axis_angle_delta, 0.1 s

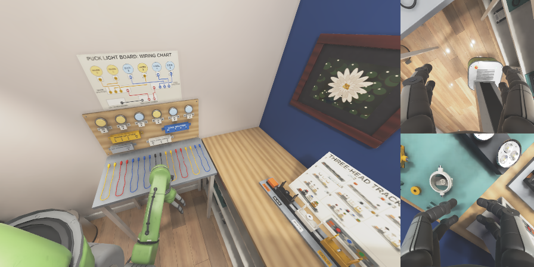R 287 -755 112, 0 1 -100, 30 95 0, 36, tips 18 -26 146, 18 26 146, -18 26 146, -18 -26 146. L 391 243 78, 0 0 -100, 0 -100 0, 126, tips 18 74 147, 18 -74 147, -18 -74 147, -18 74 147. Base. Camera 116 15 794, 77 17 -62, 22 -98 0

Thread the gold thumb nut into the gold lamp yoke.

right position: 0.0 -0.2 -0.7; rotation: -0.95 -0.28 -0.15 0.5; gripper: 3.6; index: 0.0 0.0 0.0; middle: 0.0 0.0 0.1; ring: 0.0 0.0 0.0
left position: 0.0 0.0 0.0
base: 0.0 0.0 0.0
